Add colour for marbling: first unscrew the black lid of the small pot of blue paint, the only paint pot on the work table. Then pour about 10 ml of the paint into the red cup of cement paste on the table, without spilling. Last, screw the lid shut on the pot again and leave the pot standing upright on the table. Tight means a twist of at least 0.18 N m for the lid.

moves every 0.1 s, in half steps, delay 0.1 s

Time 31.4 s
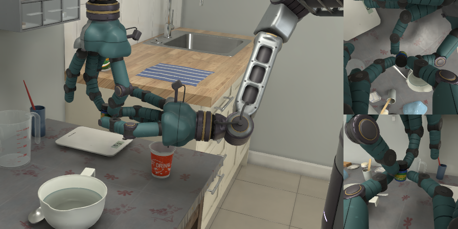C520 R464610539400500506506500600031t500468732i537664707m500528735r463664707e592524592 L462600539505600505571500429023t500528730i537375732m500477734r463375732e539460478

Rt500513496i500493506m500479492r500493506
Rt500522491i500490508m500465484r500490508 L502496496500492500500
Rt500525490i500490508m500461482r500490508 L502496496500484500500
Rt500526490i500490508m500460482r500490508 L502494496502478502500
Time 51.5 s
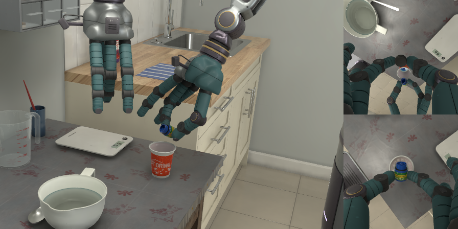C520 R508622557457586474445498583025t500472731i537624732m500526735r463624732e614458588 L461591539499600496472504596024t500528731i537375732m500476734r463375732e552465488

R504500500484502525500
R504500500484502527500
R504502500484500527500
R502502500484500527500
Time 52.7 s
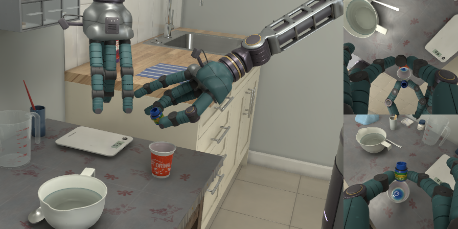C520 R496610553419550469460493591025t500472731i537624732m500526735r463624732e661512599 L461591539500600496472504596024t500528731i537375732m500476734r463375732e552465488

R442498470492524529500 L506496500
R444502470492524529500e510670469 L506496500
R442502468492524529500e495664462 L508496501
R442502466492524529500e481658455 L508496499
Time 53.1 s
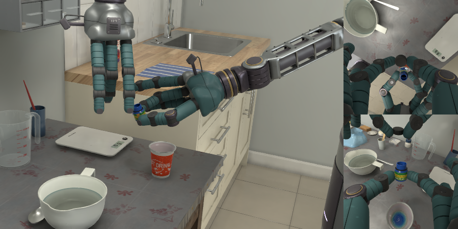C520 R483610547407531481478493597025t500472731i537624732m500526735r463624732e662543595 L462591539499600496472504596024t500528731i537375732m500476734r463375732e553464489

R442502464490524529500e467644452 L508498501
R444504466492524527500e453624454 L508496501
R450502470492522523500e447598460 L508496501
R460502473493518520500e452578464 L508496501
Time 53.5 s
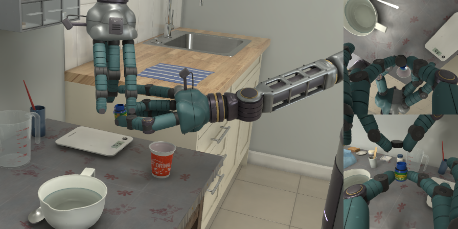C520 R470610542401510497496496600025t500472731i537624732m500526735r463624732e653569586 L463591540499600496472504596024t500528731i537375732m500476734r463375732e554464489

R471500480495512514500e466564465
R483500485497508508500e480546472 L506496498
R491498491500504504500e489526483
R498498494e494510494
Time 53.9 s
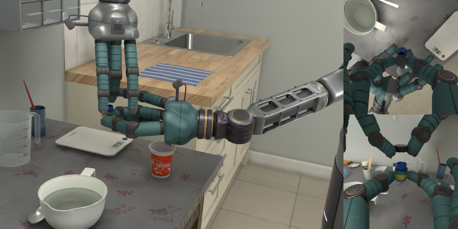C520 R465610539400501505505500600025t500472731i537624732m500526735r463624732e649578580 L464591540499600496472504596024t500528731i537375732m500476734r463375732e555464489

Re498502500 L500498496
hold
hold
R500496496
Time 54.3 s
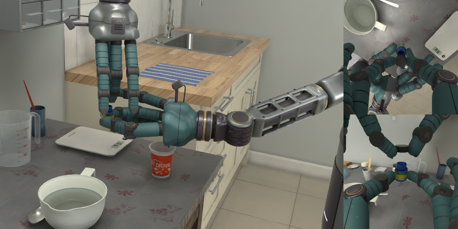C520 R465610539400501505505499600025t500472731i537624732m500526735r463624732e648579580 L464591540499600496472504596024t500528731i537375732m500476734r463375732e554464489

hold
hold
hold
hold
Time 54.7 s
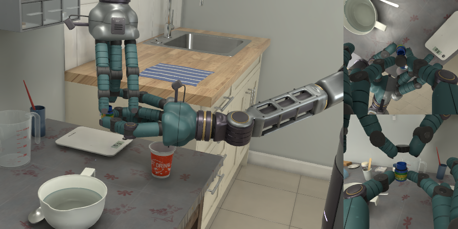C520 R464610539400501505505499600025t500472731i537624732m500526735r463624732e648579580 L464591540499600496472504596024t500528731i537375732m500476734r463375732e554464489

hold
hold
hold
R506496500500498498500
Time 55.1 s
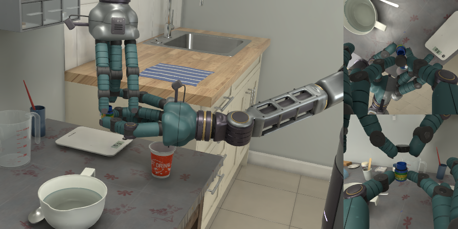C520 R464610539400501505505499600025t500472731i537624732m500526735r463624732e648579580 L464591540499600496472504596024t500528731i537375732m500476734r463375732e554464489

R514494505502494494500
R527494510503490488500
R539492515505486484500
R549490522508480478500e537396547
